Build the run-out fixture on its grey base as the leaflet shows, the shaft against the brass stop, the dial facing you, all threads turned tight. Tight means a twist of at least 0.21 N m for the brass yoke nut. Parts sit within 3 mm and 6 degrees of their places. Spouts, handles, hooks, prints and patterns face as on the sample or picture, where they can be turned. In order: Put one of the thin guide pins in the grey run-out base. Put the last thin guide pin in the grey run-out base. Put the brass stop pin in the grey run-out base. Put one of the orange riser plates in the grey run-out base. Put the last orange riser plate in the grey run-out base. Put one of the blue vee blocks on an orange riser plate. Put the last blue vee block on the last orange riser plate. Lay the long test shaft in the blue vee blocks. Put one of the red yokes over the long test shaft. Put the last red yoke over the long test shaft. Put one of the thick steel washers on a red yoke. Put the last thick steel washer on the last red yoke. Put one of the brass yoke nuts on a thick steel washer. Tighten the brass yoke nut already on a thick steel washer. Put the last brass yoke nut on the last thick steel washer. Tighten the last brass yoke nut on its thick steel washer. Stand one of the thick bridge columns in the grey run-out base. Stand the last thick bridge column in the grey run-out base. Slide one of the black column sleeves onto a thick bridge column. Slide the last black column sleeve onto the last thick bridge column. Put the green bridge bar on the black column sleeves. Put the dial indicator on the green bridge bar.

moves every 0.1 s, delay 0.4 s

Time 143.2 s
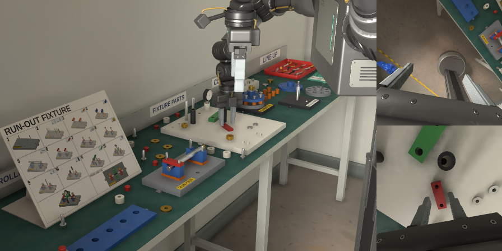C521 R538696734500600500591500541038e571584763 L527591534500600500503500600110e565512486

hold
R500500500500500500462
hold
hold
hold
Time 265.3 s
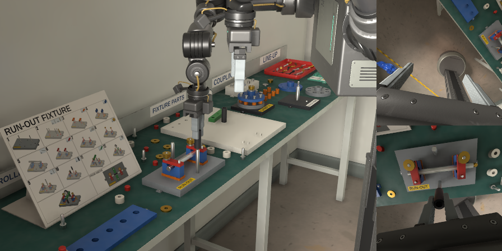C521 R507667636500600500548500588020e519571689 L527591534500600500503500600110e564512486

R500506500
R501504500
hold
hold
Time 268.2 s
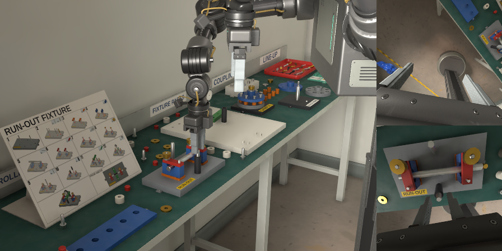C521 R507674637499600500548501588038e519575690 L527591534500600500503500600110e564512486

R513496556
R514503557500498499500
R514505556501497499500
R514507555501497500500e524499548
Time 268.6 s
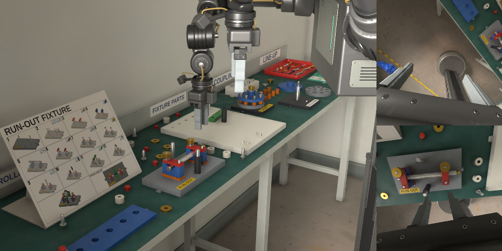C521 R511662654499600500545501589038e522566707 L527591534500600500503500600110e564512486

R514507556500497500500e529499546
R514506555
R514506556500498500500
R514506556501497500500
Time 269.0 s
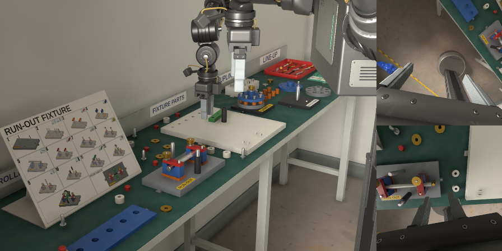C521 R517663677500600500542500591038e531566728 L527591534500600500503500600110e564512486

R514507555501497500500
R513507555500498500500
R513506555500498500500e541499532
R514506556500497500500
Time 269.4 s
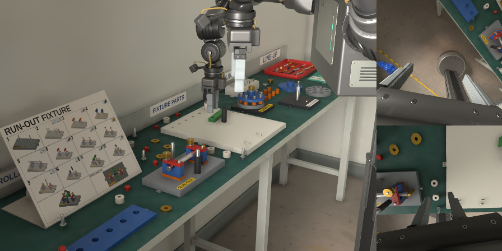C521 R523666699500600500538500592038e546566747 L527591535500600500503500600110e564512486

R514506555
R515508555500498500500
R514509554501497500500
R512510550501497500500
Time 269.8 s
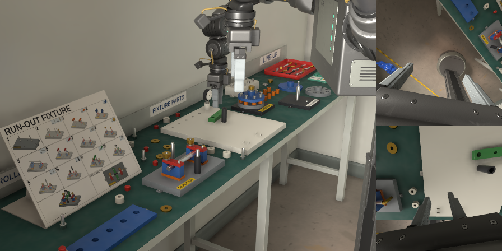C521 R528668722500600500535500594038e563566760 L527591534500600500503500600110e564512486

R510510544500498500500
R507510531500498500500
R504510518
R502506508501499500500
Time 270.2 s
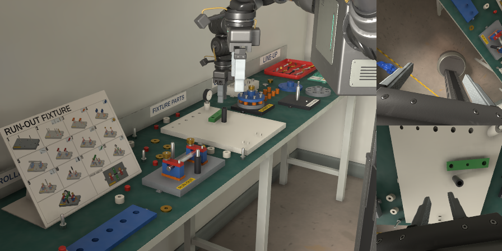C521 R534672744500600500532500595038e578568768 L527591535500600500503500600110e564512486

R500502502
hold
hold
hold
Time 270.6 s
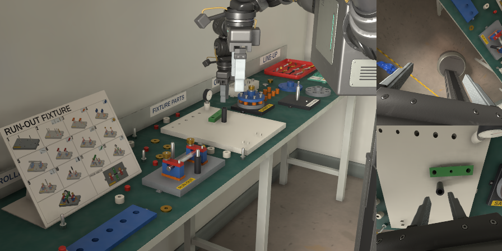C521 R536676753500600500530500596038e582570770 L527591535500600500503500600110e564512486

R500504499
R500508499
R500512500
R500514500
R500515500
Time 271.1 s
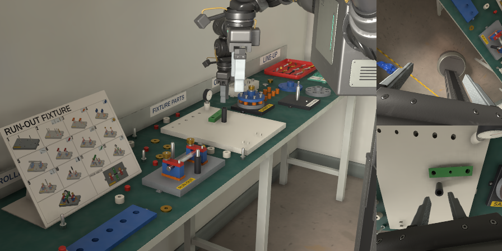C521 R536676753500600500530500596038e582570770 L527591534500600500503500600110e564512486

R500515500
R501515500
R501516500
R501513500
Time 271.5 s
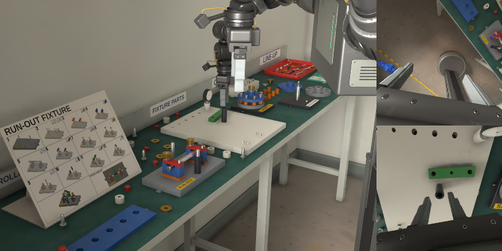C521 R536681753500600500530500596038e580572769 L527591534500600500503500600110e564512486

R500510500
R500505500
hold
hold
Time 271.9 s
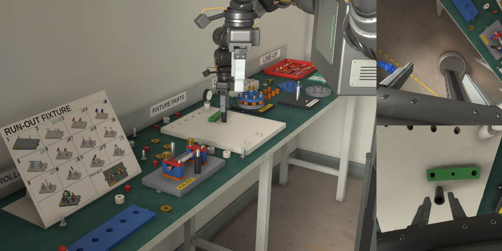C521 R536688753500600500530500596038e578575767 L527591534500600500503500600110e564512486

R500500500500500500462
hold
hold
hold
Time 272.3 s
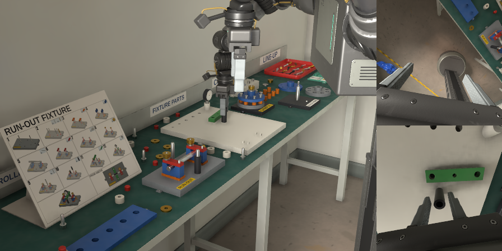C521 R536689753500600500530500596038e577576767 L527591534500600500503500600110e564512486

hold
hold
hold
hold
R500494499
